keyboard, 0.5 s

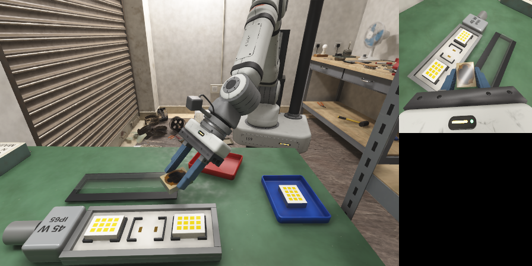R -52 279 354, -62 71 -33, -59 -15 79, 43. Base. Camera 362, 0 44 90, 100 1 0

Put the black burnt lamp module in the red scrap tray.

> d34 w56 q20 l2 x10
